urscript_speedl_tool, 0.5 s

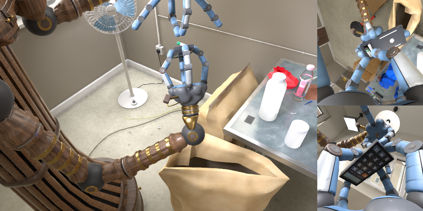R 37 433 697, -5 -79 62, 100 0 7, 55, tips 0 -39 178, 58 1 178, 0 36 179, -96 1 180. L 30 359 712, -3 86 -52, -40 46 79, 12, tips 0 16 179, 146 0 158, 0 -16 179, -146 0 158. Camera 933, -8 69 72, 99 11 0

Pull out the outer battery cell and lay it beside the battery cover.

speedl(in_tool([-0.001, 0.000, 0.000, 0.00, 0.00, 0.00]), a=5) # right
rq_move(203) # right
set_thumb([0.000, 0.000, 0.000]) # right
set_index([0.000, 0.000, 0.000]) # right
set_middle([0.000, 0.000, 0.000]) # right
set_ring([0.000, 0.000, 0.000]) # right
speedl(in_tool([0.014, 0.004, 0.006, 0.27, -0.12, 0.56]), a=5) # left
rq_move(239) # left
set_thumb([0.000, 0.000, 0.000]) # left
set_index([0.000, 0.000, 0.000]) # left
set_middle([0.000, 0.000, 0.000]) # left
set_ring([0.000, 0.000, 0.000]) # left
